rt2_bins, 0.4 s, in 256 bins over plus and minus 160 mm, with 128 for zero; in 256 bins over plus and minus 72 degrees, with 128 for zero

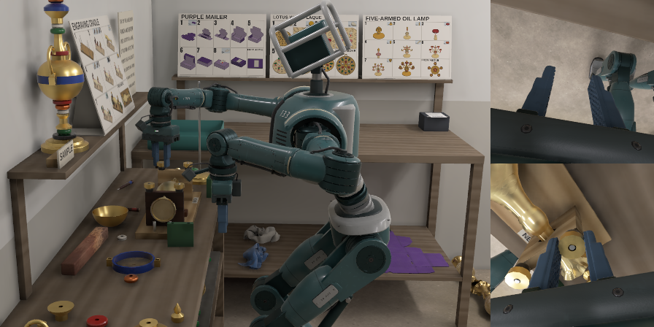R 504 -64 894, 0 0 -100, 93 -38 0, 27. L 279 402 861, 0 0 -100, 0 -100 0, 40. Base. Camera 180 1933 1420, 3 -97 -25, -100 -3 1

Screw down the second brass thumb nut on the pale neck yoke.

0 128 128 128 128 128 128 164 128 128 128 128 128 128 163 128 128 128
